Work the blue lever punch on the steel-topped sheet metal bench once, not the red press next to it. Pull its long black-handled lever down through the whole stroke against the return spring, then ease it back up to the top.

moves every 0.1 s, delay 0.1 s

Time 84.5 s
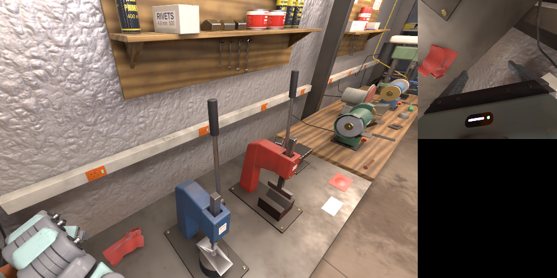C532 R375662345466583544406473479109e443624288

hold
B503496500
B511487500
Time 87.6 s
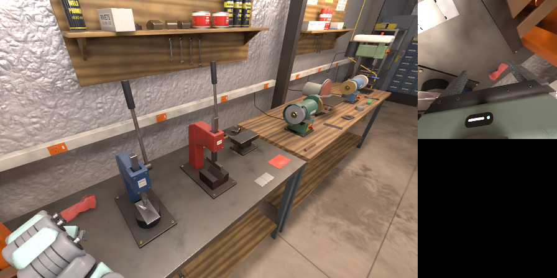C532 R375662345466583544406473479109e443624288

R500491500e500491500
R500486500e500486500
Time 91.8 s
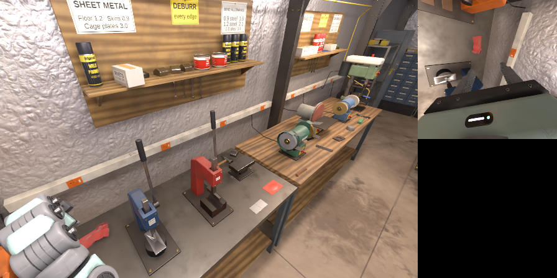C532 R374648357465576555427441535069e438620290

R509479521496524516500
R510480520496523516500
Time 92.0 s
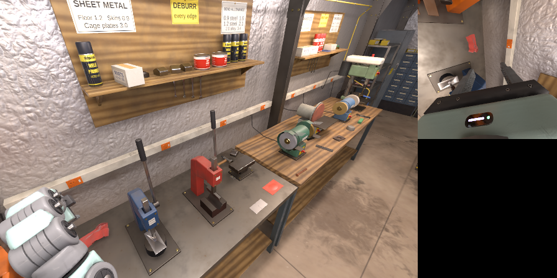C532 R375643362466574559442435549069e437618291

R513480520496523516500
R514480519496523516500
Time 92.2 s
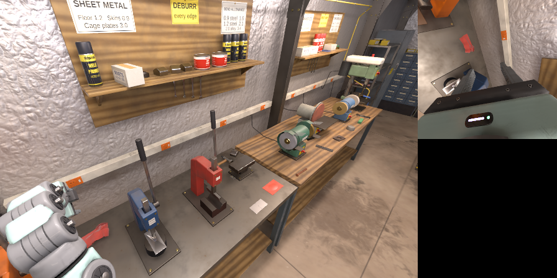C532 R377639366468572562459431560069e436616292

R515480518496523516500
R516480518496524517500
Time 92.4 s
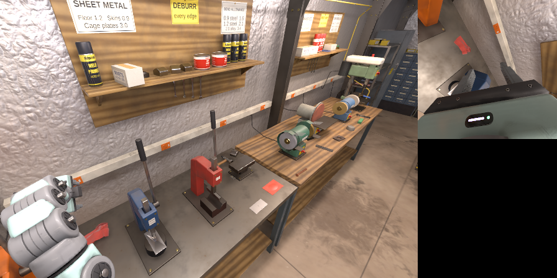C532 R380635370470570565479429567069e436614293

R518482518496524517500
R520483517496523516500
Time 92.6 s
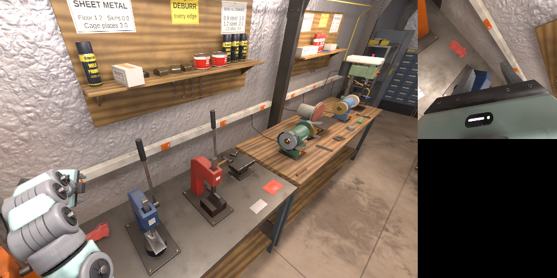C532 R384630374473569567500430572069e435612293

R522484516496523516500
R524484515496524516500
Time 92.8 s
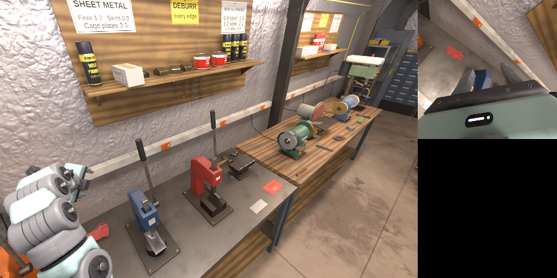C532 R388627378476568569520434572069e435610294

R525485514496524516500
R526485514497523516500
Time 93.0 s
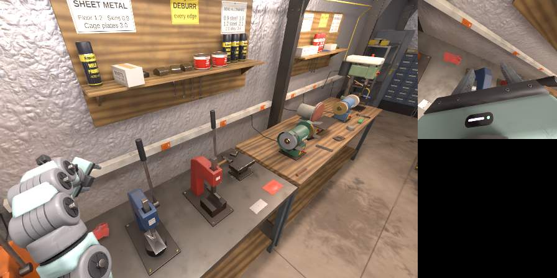C532 R393623381480568571540440569069e435607295

R529487513497523516500
R530487512497524516500
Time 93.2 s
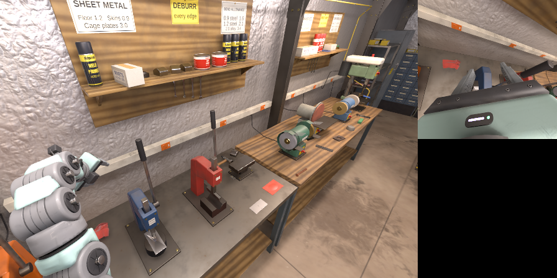C532 R398620384484567572558447562069e435605296

R531488511497524516500
R532489510498524516500e502492507
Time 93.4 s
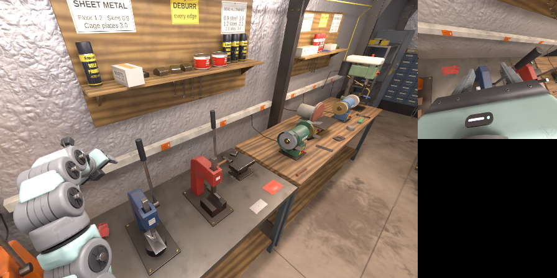C532 R405618387489567573574457551069e435602296

R535490510498524516500
R535490509498523516500
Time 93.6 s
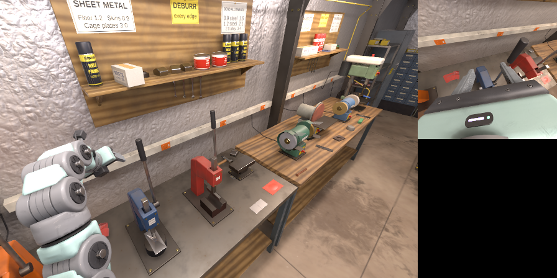C532 R411615389494568573587467538069e436600297

R532491507498521514500
R527493505499518511500
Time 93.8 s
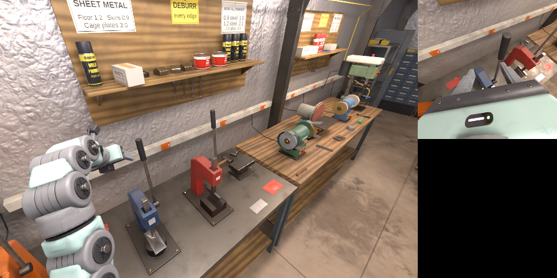C532 R421613391499569573596481519069e438596299

R519494504500513507500
R514497502500509505500
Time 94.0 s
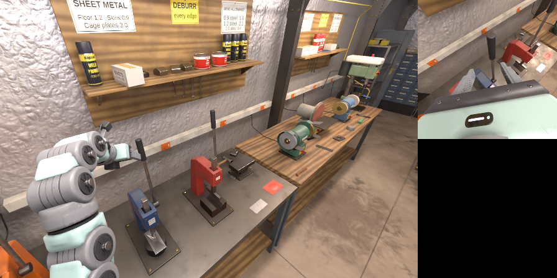C532 R425611392502569572599487510069e438596299

R508498501500505503500
R504500501
